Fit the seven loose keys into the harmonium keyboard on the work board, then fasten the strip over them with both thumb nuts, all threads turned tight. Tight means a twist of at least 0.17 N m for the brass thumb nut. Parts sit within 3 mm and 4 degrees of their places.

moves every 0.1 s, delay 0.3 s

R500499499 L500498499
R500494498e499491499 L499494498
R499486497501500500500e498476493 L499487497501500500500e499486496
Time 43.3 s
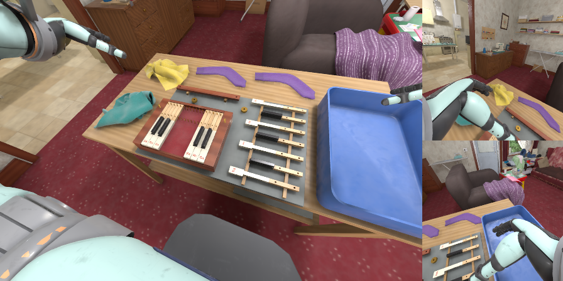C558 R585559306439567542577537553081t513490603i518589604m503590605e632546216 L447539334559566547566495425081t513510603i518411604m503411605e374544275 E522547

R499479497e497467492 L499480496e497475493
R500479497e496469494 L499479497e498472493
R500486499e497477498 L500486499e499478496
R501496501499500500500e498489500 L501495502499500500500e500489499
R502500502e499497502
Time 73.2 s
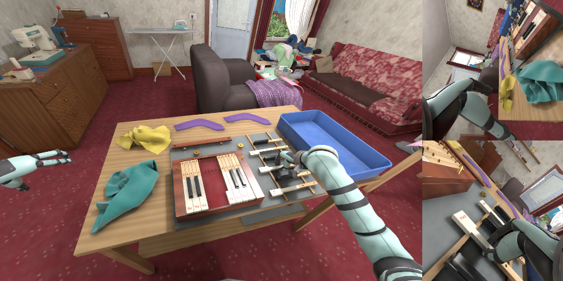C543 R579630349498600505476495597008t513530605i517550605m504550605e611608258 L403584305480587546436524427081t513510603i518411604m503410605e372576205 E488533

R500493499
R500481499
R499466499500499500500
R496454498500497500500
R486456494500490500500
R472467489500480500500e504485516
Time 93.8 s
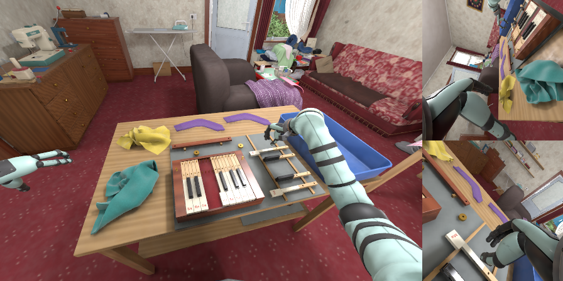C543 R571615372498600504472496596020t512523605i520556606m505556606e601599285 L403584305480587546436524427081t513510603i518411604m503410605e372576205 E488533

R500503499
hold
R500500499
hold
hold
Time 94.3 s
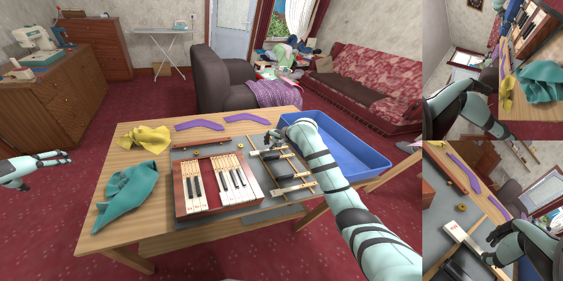C543 R573622374499600505476495597020t512523605i520556606m505556606e599602282 L403584305480587546436524427081t513510603i518411604m503410605e372576205 E488533

hold
R501507500500500501500
R502515501
R502515500
R501511499
R500505499
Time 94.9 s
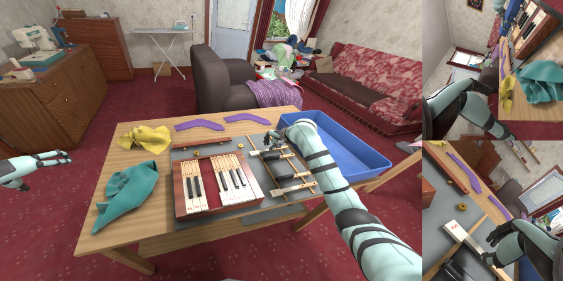C543 R573624374499600505476495597020t512523605i520556606m505556606e599603282 L403584305480587546436524427081t513510603i518411604m503410605e372576205 E488533

hold
hold
hold
hold
Rt501507500i498493500m498493500
hold
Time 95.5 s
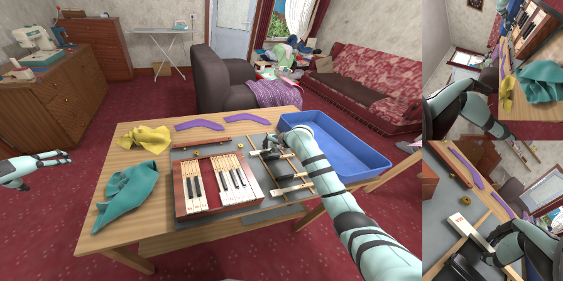C543 R573630374498600505476495597020t512523605i520556606m505556606e598605281 L403584305480587546436524427081t513510603i518411604m503410605e372576205 E488533

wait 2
Rt500504500i499497499m500497499
Rt500506499i499496498m500497498
Rt500508498m500496497
Rt500509497i500496498m500496497
Rt501510496i500495498m500496497
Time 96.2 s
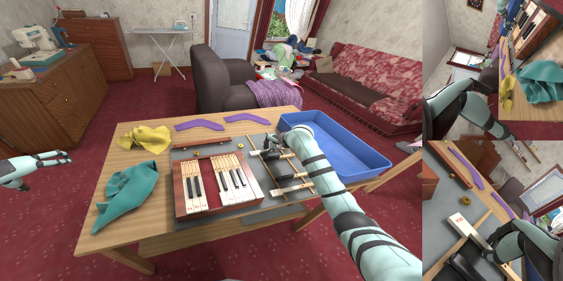C543 R573630374498600505476495597010t513528605i518550606m503550606e598605281 L403584305480587546436524427081t513510603i518411604m503410605e372576205 E488533

hold
hold
hold
R500486499
R500471499
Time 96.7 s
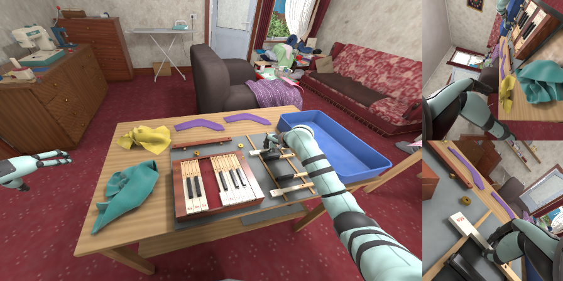C543 R573630374498600505476495597008t513529605i518549605m503549604e598605281 L403584305480587546436524427081t513510603i518411604m503410605e372576205 E488533

R497458497500498500500e503489510
R491452492500494500500
R477461483499485500500
R464476474498477500500
R457488469498473500500
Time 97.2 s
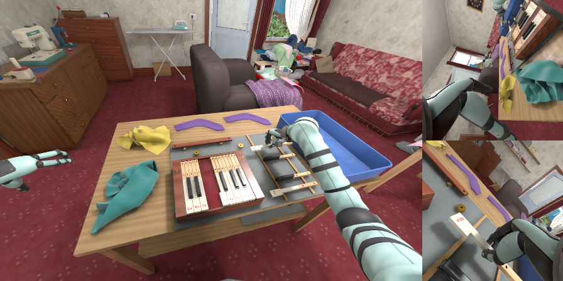C543 R573619373498600505475495597008t513529604i518549605m503549604e600601283 L403584305480587546436524427081t513510603i518411604m503410605e372576205 E488533

R454496467498471499500
R454499467498470499500e491503504
R454499467498470500500e487504507
R453499467498470500500e486502509
R453499467498470500500e484500512
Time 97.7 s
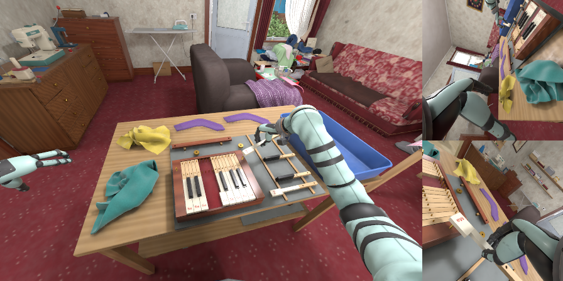C543 R554607360499600503438497579008t513529604i518549605m503549604e601598285 L403584305480587546436524427081t513510603i518411604m503410605e372576205 E488533

R454499466497470500500e481499513
R454498466497470500500e478498515
R453498467498470500500e474497517
R454500467498470499500e471498517
R457502469498472499500e469499514
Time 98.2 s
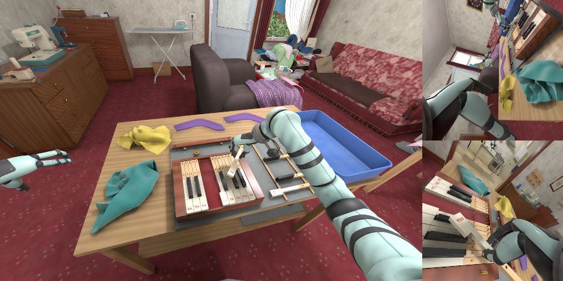C543 R528608342500600499406500534008t513529604i518549605m503549604e593599290 L403584305480587546436524427081t513510603i518411604m503410605e372576205 E488533

R462505473498476500500e470501510
R474508481498483501500e477504504
R486510489499491501500
R495507494500496500500
R500503497
